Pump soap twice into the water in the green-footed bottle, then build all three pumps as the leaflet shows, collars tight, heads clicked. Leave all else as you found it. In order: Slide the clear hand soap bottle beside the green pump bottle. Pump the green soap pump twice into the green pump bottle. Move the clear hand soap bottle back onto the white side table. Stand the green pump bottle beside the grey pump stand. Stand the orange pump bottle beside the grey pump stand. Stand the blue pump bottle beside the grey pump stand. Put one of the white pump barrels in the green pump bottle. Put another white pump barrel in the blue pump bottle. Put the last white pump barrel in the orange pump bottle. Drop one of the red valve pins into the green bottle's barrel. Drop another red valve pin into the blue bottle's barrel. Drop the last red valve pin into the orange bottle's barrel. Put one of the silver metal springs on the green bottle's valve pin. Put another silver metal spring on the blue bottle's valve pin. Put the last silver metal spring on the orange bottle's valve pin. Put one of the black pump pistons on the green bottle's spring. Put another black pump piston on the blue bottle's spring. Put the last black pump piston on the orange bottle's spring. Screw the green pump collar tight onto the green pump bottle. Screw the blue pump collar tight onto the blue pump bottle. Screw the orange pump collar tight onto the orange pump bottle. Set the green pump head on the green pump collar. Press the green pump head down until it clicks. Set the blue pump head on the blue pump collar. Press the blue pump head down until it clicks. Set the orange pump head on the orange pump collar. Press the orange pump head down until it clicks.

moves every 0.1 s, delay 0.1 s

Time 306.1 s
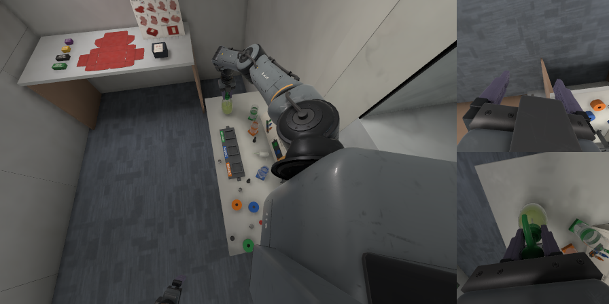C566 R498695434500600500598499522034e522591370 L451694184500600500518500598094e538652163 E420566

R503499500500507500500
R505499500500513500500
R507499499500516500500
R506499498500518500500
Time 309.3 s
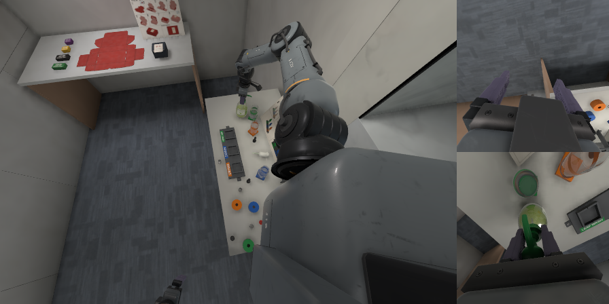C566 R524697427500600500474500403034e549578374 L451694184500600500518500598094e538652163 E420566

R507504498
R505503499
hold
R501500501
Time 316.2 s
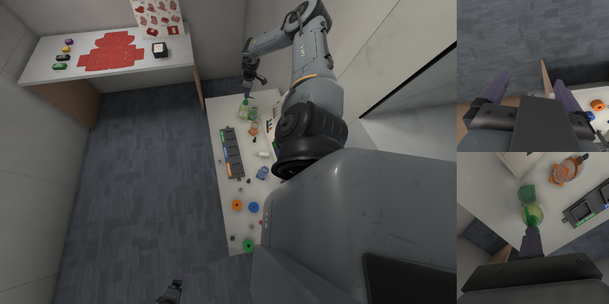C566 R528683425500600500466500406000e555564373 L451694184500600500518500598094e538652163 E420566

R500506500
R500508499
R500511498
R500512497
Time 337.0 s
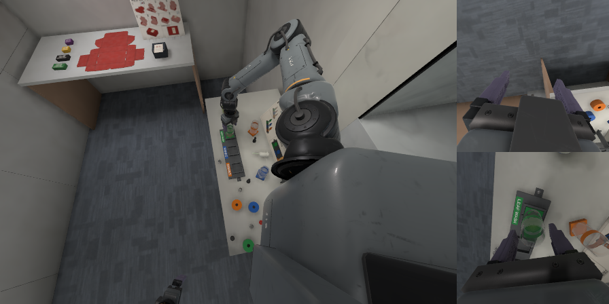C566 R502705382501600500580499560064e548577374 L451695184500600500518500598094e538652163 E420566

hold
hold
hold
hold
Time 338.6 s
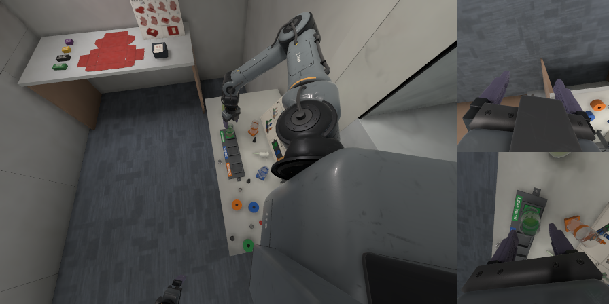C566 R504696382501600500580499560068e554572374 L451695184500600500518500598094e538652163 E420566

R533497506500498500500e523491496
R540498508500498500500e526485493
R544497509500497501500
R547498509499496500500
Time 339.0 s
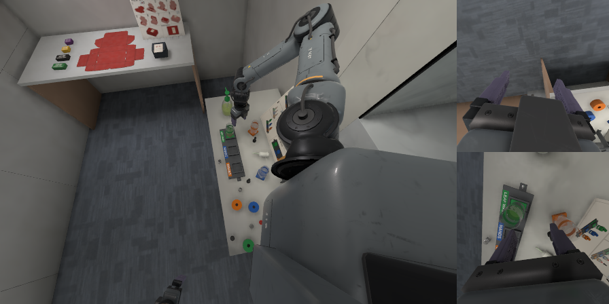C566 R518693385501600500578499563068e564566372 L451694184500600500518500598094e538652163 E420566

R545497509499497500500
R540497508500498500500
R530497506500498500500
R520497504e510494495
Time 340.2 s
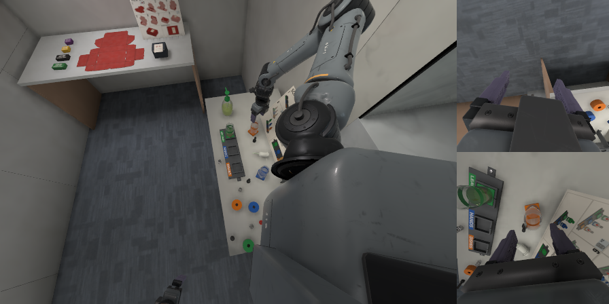C566 R543690390500600500574500567068e575556366 L451694184500600500518500598094e538652163 E420566

R500467500
R500471501e514486489
R499478500e512491491
Re505495496
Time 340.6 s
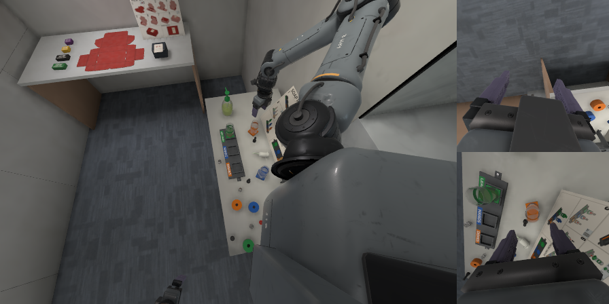C566 R543677390500600500574500567068e581549361 L451694184500600500518500598094e538652163 E420566

R500499500500500500500
R500502500
hold
hold
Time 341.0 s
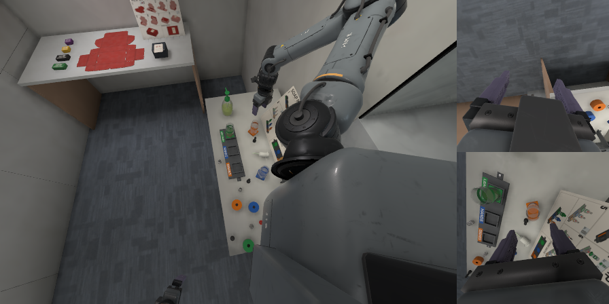C566 R543674390500600500574500567068e582548360 L451695184500600500518500598094e538652163 E420566

hold
R500511500
R500522500
R500529500
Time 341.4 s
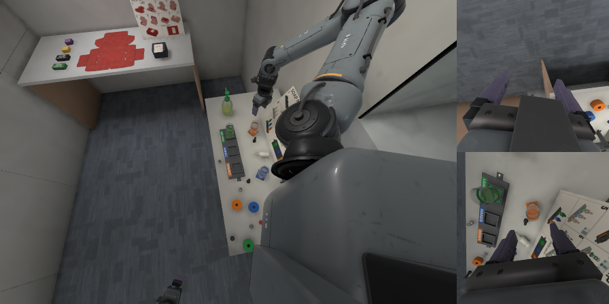C566 R543678390500600500574500567068e580551362 L451695184500600500518500598094e538652163 E420566

R500532500
R499527500
R499518501
R500509501
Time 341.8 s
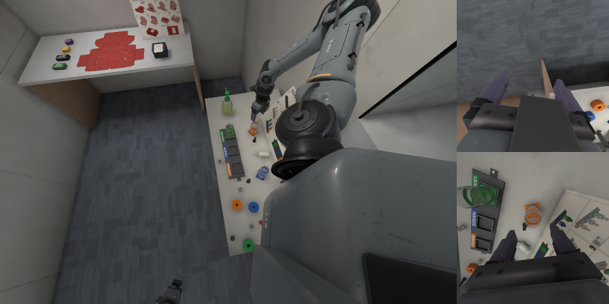C566 R543689390500600500574500567068e575556366 L451695184500600500518500598094e538652163 E420566

R501504499
R501502500
hold
hold
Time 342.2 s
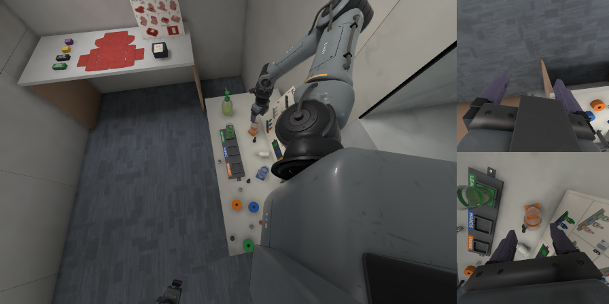C566 R543692390500600500574500567068e574557367 L451695184500600500518500598094e538652163 E420566

hold
R500509500500498500500
R500518500500497500500
R500522499500497500500
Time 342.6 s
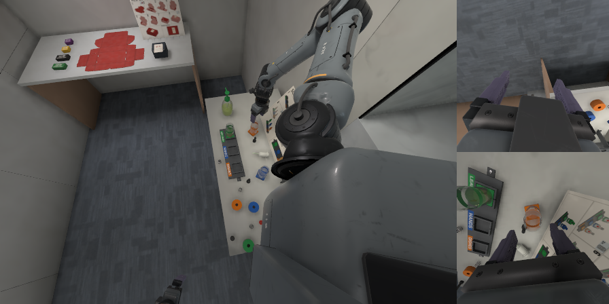C566 R543694390500600500573500568068e573558368 L451695184500600500518500598094e538652163 E420566

R501521500501497500500e490513505
R501517500e492513504
R500514500500499500496
R499512500
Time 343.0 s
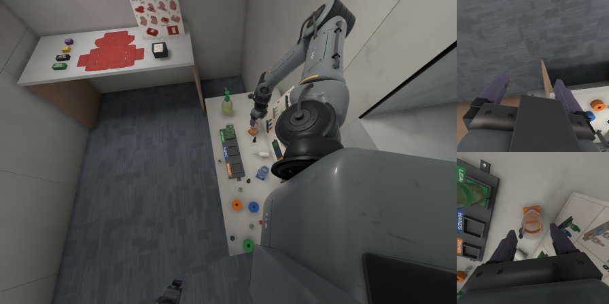C566 R544702390500600500571499571068e568564370 L451694184500600500518500598094e538651163 E420566

R500511500
R501506501
R501502500
R500500500500500500496
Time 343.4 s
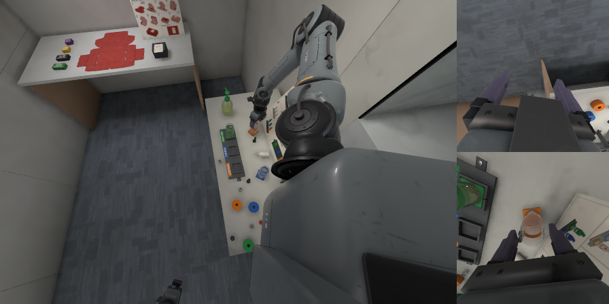C566 R543707390500600500570500571064e564567371 L451695184500600500518500598094e538652163 E420566

hold
R500500500500500500496
hold
R500500500500500500496
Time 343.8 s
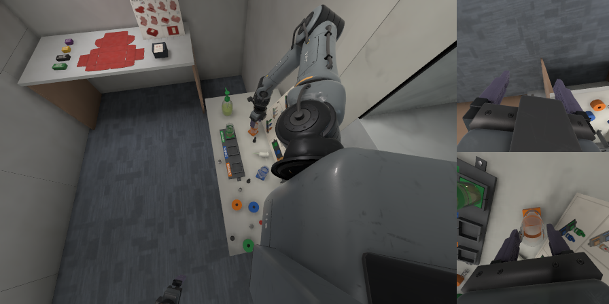C566 R543707390500600500570500571056e564567371 L451695184500600500518500598094e538652163 E420566

hold
R500500500500500500496
hold
R500500500500500500496
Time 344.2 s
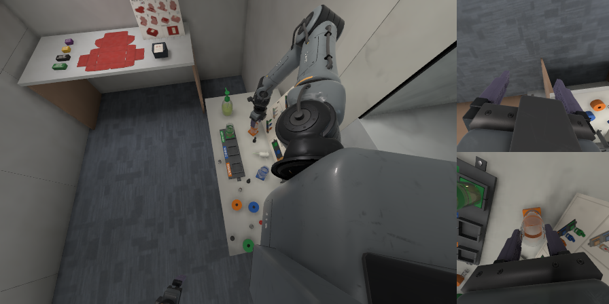C566 R543707390500600500570500571049e564567371 L451695184500600500518500598094e538652163 E420566

hold
hold
hold
hold
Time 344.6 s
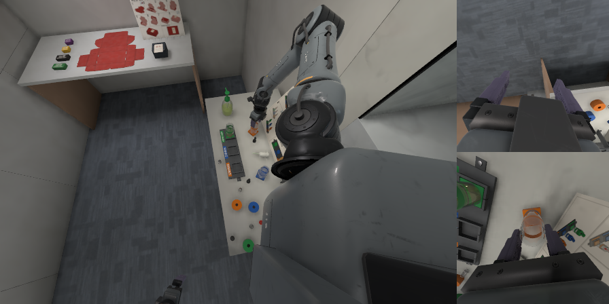C566 R543707390500600500570500571049e564567371 L451695184500600500518500598094e538652163 E420566

R500488499
R500476498500501500500
R500470495500502500500
R498469490500503500500
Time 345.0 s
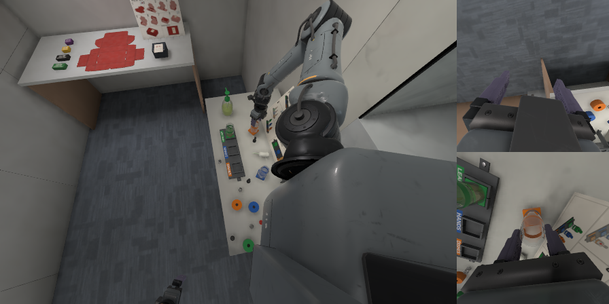C566 R543702390500600500571499571049e568564370 L451695184500600500518500598094e538652163 E420566

R496475484500504500500
R495482478500505500500
R494490473499507500500e511495494
R493497468499509500500e508500496
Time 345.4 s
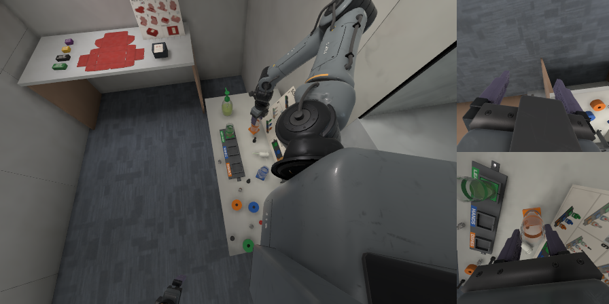C566 R542691383500600501575499566049e576556366 L451695184500600500518500598094e538652163 E420566

R491500460500510500500e502502499
R491502452500511500500e499503501
R490504449499513500500e497506503
R489505449499513500500
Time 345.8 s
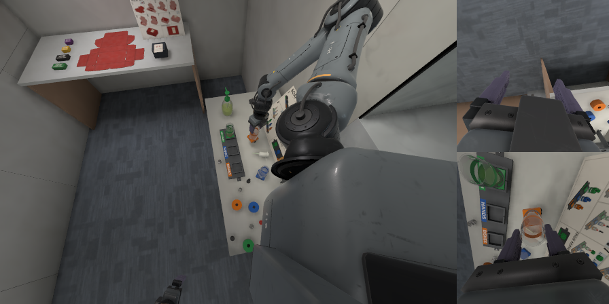C566 R538690365501600501584499554049e577556365 L451694184500600500518500598094e538652163 E420566

R489506450500513500500
R489507449500513500500
R490507452499512500500
R491506458499511500500
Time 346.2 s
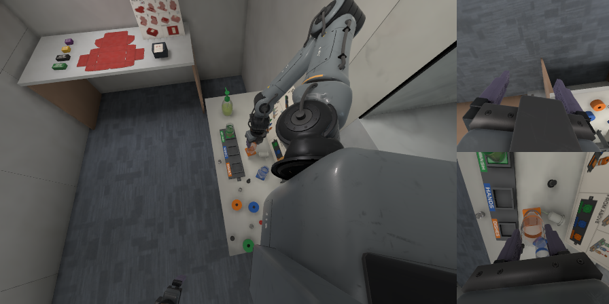C566 R533693340501600500594499534049e568564370 L451694184500600500518500598094e538652163 E420566

R494503468500508500500
R496501478500505500500
R498501489499503500500
R499502496
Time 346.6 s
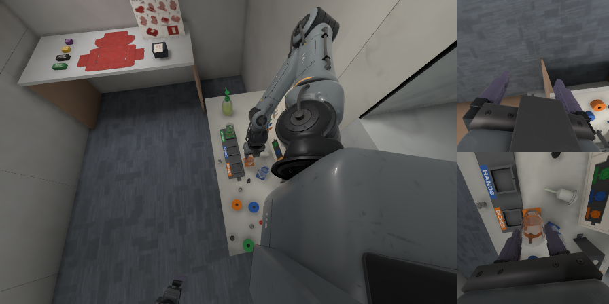C566 R530695328501600500597499524049e561569372 L451694184500600500518500598094e538652163 E420566

R500501500500500500500
R500500500
R500500500
hold
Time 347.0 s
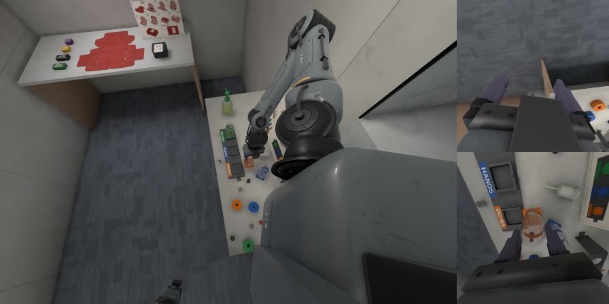C566 R530695327501600499597500523049e560570372 L451694184500600500518500598094e538652163 E420566

R498500500
R491502498
R482504496
R477505495
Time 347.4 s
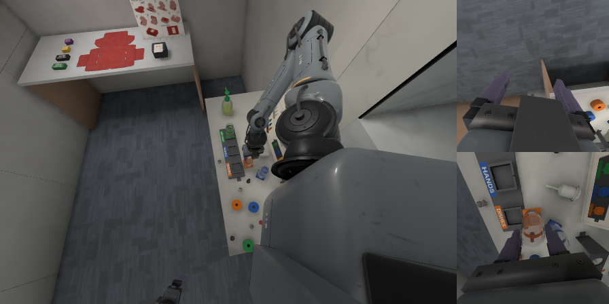C566 R529696326501600499597500523049e559571373 L451695184500600500518500598094e538652163 E420566

R477506495
R477506495
R478505494
R483505496
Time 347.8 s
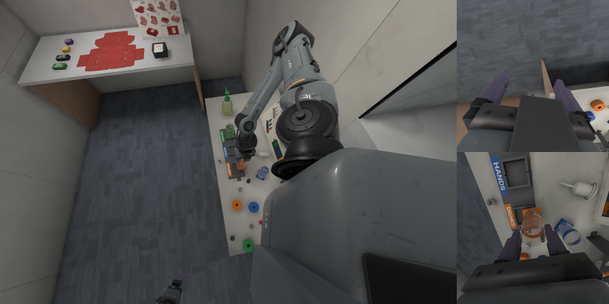C566 R517699324501600499597500523049e546579374 L451694184500600500518500598094e538652163 E420566

R490505497
R495506499
R499507500
R500505500
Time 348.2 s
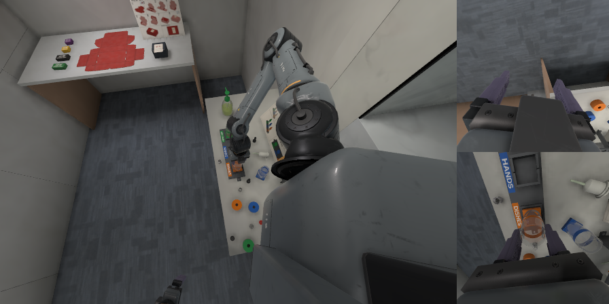C566 R513701323501600500597500523049e543582374 L451694184500600500518500598094e538652163 E420566

hold
hold
hold
R501504500
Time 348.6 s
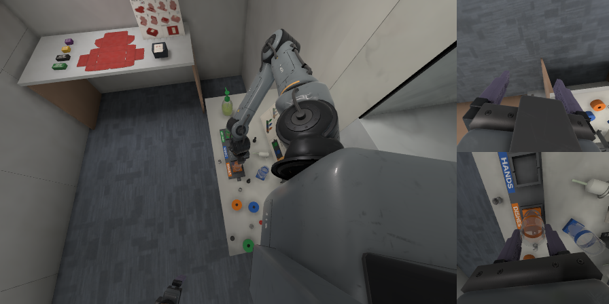C566 R513702323501600499597500523049e542582374 L451694184500600500518500598094e538652163 E420566

R500508500500500500515e492502500
R500506500
hold
hold
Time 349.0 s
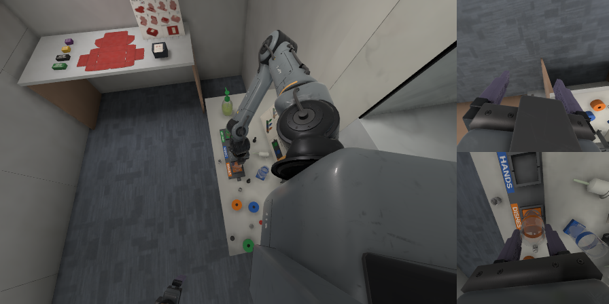C566 R513704323501600499597500523049e540583374 L451694184500600500518500598094e538652163 E420566

hold
hold
hold
hold
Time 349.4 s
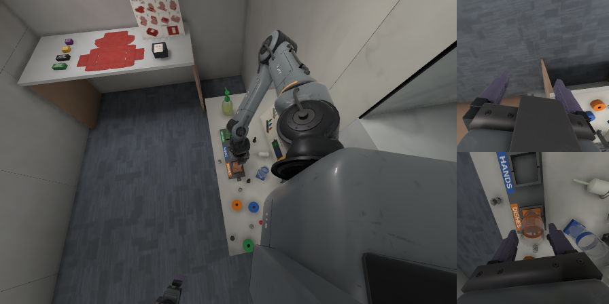C566 R513704323501600499597500523064e540583374 L451694184500600500518500598094e538652163 E420566

R500491500
R500482500
R500475500
R500472500
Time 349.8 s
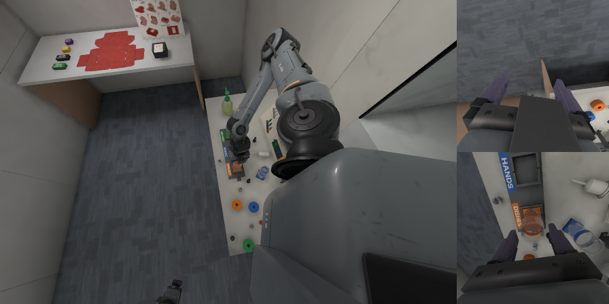C566 R513700323500600499597500523064e542581374 L451694184500600500518500598094e538652163 E420566

R500476500
R500483500
R500491500
hold
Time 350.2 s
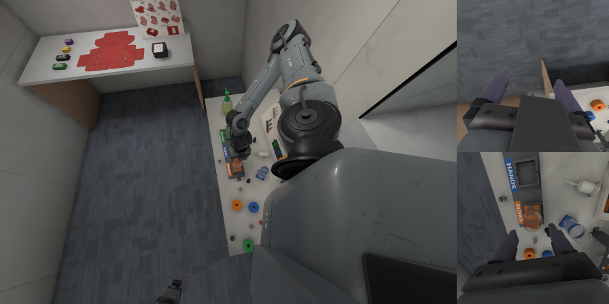C566 R513690323500600499597500523064e548577374 L451695184500600500518500598094e538652163 E420566

hold
hold
R500499500 L500499500
R500494500e499494500 L500494500e500494500
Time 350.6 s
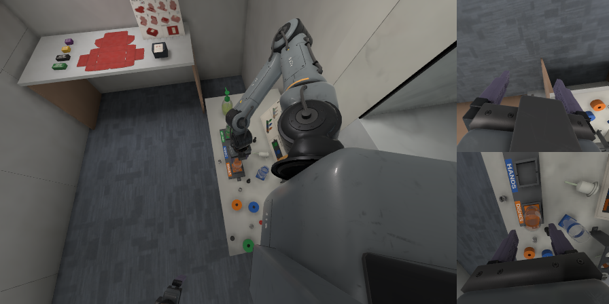C566 R513689323500600499597500523064e549576374 L451694184500600500518500598094e538652163 E420566

R500487500e498487500 L500487500e500486500
R499482500e499482500 L499482500e500481500
R500478500e501480500 L500478500e499480500
R500474500e503478500 L500474500e499480500
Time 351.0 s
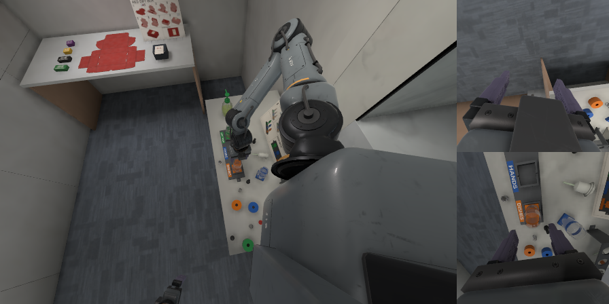C566 R511684323501600500597500523064e547570374 L449689184500600500518500598094e536645163 E420566

R499476500e501479500 L500476500e499480500
R500480500e499480500 L500480500e500480500
R500481500e499481500 L500481500e500480500
R500480500e500480500 L500481500e500480500
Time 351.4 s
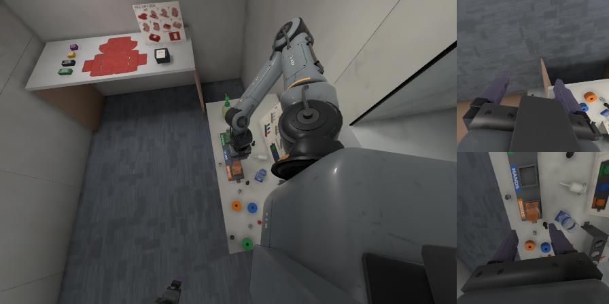C565 R514685325501600499597500523064e550573377 L452690186500600500517500598094e540649166 E420566

R501481500e500480500 L500480500e500480500
R500481500e499481500 L501480500e501480500
R500482500e499481500 L500482500e501480500
R500480500e500480500 L500480500e500480500
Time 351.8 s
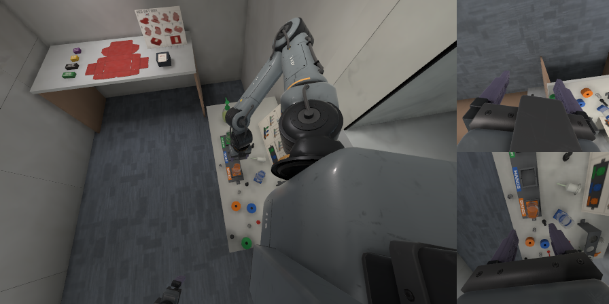C566 R515684324501600500597500523064e551572375 L453689184500600500517500599094e541648164 E420566

R500480500e500480500 L500480500e500480500
R500480500e500480500 L500480500e500480500
R500482500e498481500 L500483500e500480500
R500487500e496483500 L500488500e501480500
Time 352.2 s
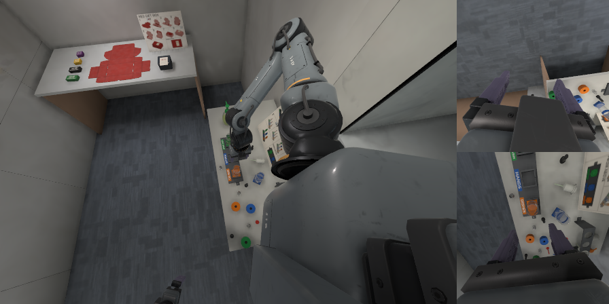C565 R514684322501600499597500523064e550572374 L452689183500600500517500598094e539648162 E420566

R500494500 L500494500e501488500
hold
hold
hold
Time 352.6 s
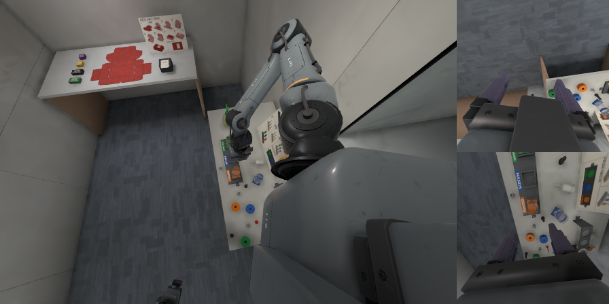C566 R515689323501600499597499522064e550575374 L452694184500600500518500598094e539650163 E420566

hold
hold
B500500493
B500500478
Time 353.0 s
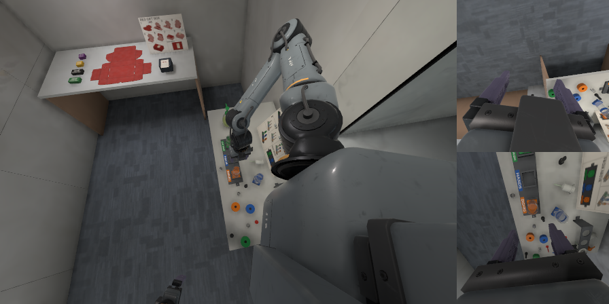C566 R515688323501600499598500522064e551575374 L452693184500600500518500598094e539650163 E420566

B501501461
B502501448
B502501442
B502500443
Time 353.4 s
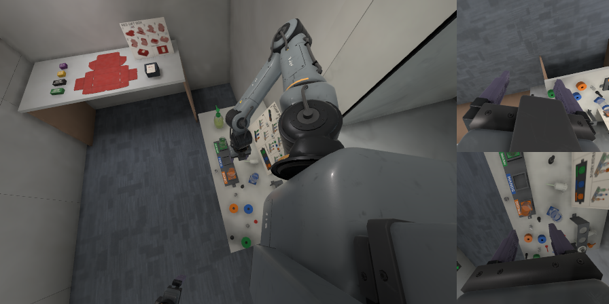C566 R517690327501600499598500519064e557577377 L449695191500600500521500598094e534652167 E420566

B501500450
B501501464
B500501483
hold
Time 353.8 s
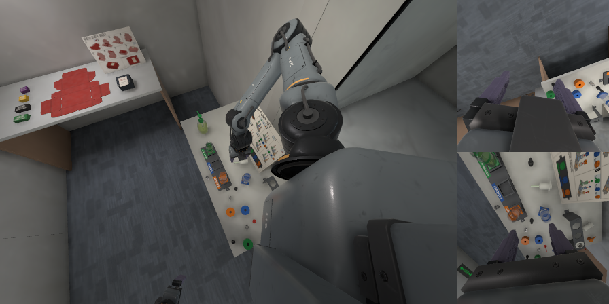C566 R512688325501600500598500522064e547575376 L448693187500600500519500598094e535650165 E420566

hold
hold
hold
hold
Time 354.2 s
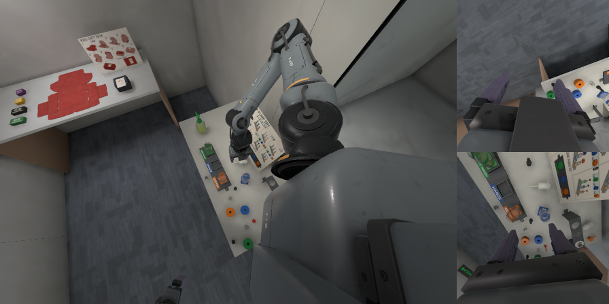C566 R511688325501600499597500523064e546575376 L448693186500600500518500598094e535650165 E420566

R504511498500501500500
R509523495
R514533492500502500500
R517541490500503500504
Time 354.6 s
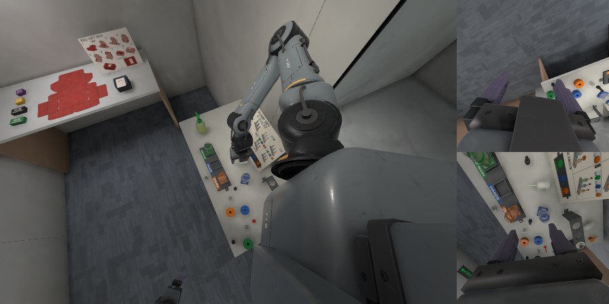C566 R512693324501600499598500522064e544577376 L448693186500600500518500598094e535650165 E420566

R518546489500503500500
R518547489500503501500
R518544490500503501500
R517539491501503500500e491532490
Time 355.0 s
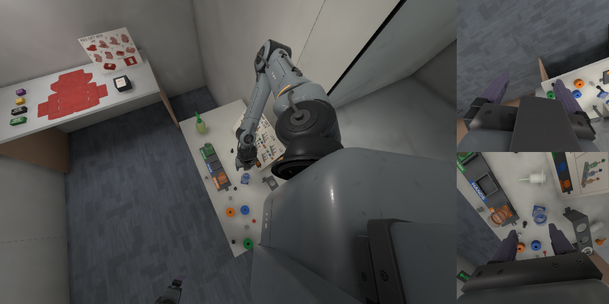C566 R520713319500600500599500517067e534588374 L448693186500600500518500598094e535650165 E420566

R512529493e500526491
R509519495500502500500e501516494
R504510499
R501504499
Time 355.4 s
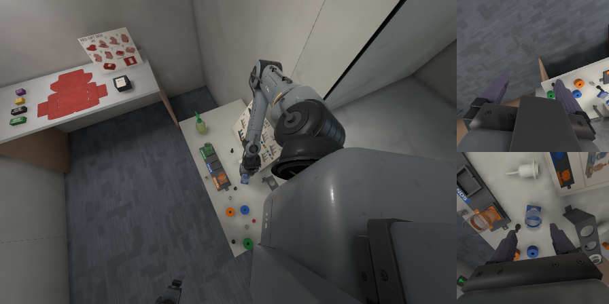C566 R526727316500600500599500513068e531600370 L448693186500600500518500598094e535650165 E420566

hold
hold
R499500500
hold
